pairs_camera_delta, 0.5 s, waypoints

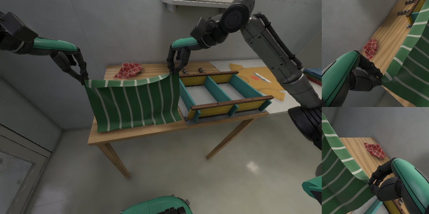R 53 -142 412, -15 61 78, -66 -65 37, 0, tips 15 41 122, 23 56 125, 6 56 124, -10 43 56, -22 42 51. L -261 -100 354, -1 60 80, -31 76 -57, 0, tips 15 -39 126, 24 -50 126, 7 -51 126, -10 -43 56, -22 -42 51. Base. Head -14 33. Camera 1197, 6 -69 -73

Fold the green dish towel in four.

R: position x=-24 y=-31 z=+101 rotation rx=-2.0 ry=+1.9 rz=-1.8 thumb thumb_x=+1 thumb_y=+5 thumb_z=-2 index index_x=-1 index_y=-3 index_z=-1 middle middle_x=+0 middle_y=-3 middle_z=-1 ring ring_x=+0 ring_y=+0 ring_z=+0 little little_x=+1 little_y=-1 little_z=+0 | L: position x=-23 y=-30 z=+100 rotation rx=-3.0 ry=-1.2 rz=+0.6 grip=+1 thumb thumb_x=+1 thumb_y=-17 thumb_z=-6 index index_x=-3 index_y=+7 index_z=-3 middle middle_x=-1 middle_y=+6 middle_z=-3 ring ring_x=+0 ring_y=+0 ring_z=+0 little little_x=+0 little_y=+0 little_z=+0 | base forward=+0 left=+0 turn_left=+0.0 | head pan=+0.2 tilt=+0.0
